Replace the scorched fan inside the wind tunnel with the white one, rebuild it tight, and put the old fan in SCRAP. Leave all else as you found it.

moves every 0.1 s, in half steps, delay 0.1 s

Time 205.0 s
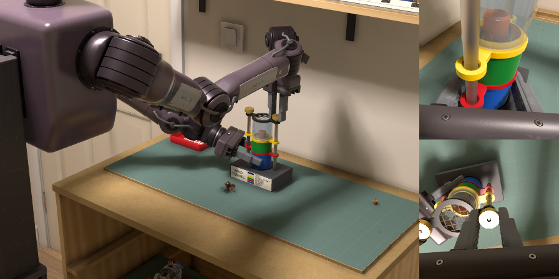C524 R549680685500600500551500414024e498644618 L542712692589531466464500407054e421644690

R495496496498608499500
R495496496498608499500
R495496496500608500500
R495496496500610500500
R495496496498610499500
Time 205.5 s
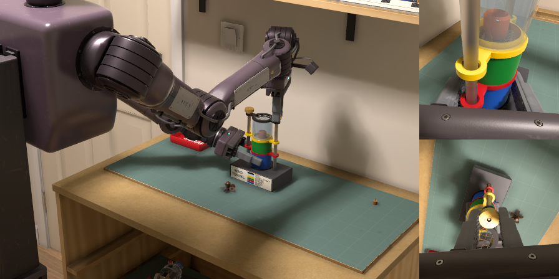C524 R549680685500600500461500408024e497648615 L542712692589531466464500407054e421644690

R495496496498608499500
R495496496500608500500
R495494496500602500510
R497494497500568500509
hold
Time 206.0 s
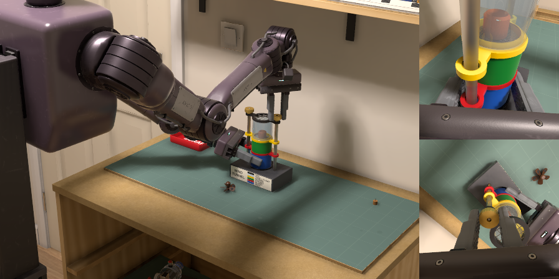C524 R549680685500600500401500485024e497650613 L542712692589531466464500407054e421644690

R497494497500466500500
R497494497500418500500
R496498499499398502500
R498500499500392500500
R498500499500392500500
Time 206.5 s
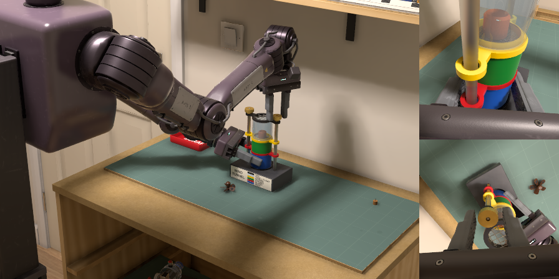C524 R549679685500600500420500440034e497649615 L542712692589531466464500407054e421644690

R499498497500392500500
R499498497500392500500
R497500497500392500500
R497498497500394500500e510482508
R497498497500394500500
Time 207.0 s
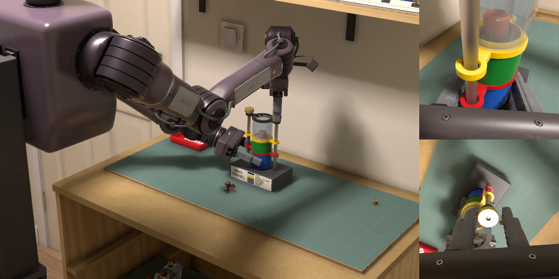C524 R549680685500600500502500400033e497646617 L542712692589531466464500407054e421644690

R498498499500392500500
R498498499500392500500
R497498497499392502500
R497498497499398502482
R497496497502434501500
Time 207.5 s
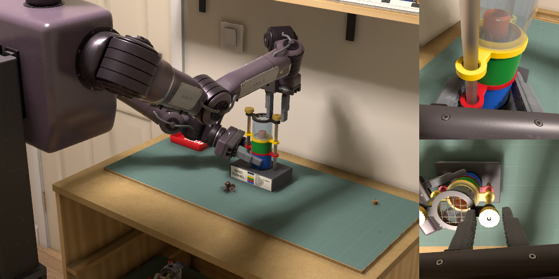C524 R549680685500600499588500452033e500640619 L542712692589531466464500407054e421644690

hold
R497498497500536500500
R497498497500582500500
R498498495500602500500
R497498497498608499500
